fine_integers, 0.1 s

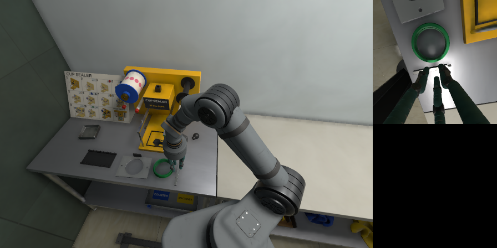R 419 93 54, 0 1 -100, 99 12 0, 29. Base. Head -15 47. Camera 17 148 802, 66 -17 -73, -26 -97 0
41939,9252,5448,-20766,-23457,-77,2906,0,0,0,-2601,8242

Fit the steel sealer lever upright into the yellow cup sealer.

41914,9156,4548,-20759,-23468,-72,2906,-8,-19,1,-2606,8242
